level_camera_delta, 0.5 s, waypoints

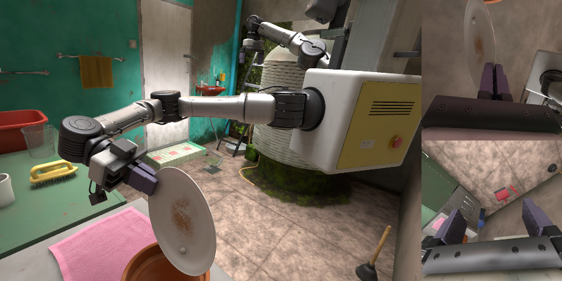R 211 -23 1159, 0 100 0, 96 0 29, 94. L -98 221 334, 89 36 -29, 33 -3 95, 3. Base. Camera 497, 2 35 94, 100 -7 0

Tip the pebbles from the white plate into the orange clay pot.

R501500499500500500500 L486498486513500487497 B500500500
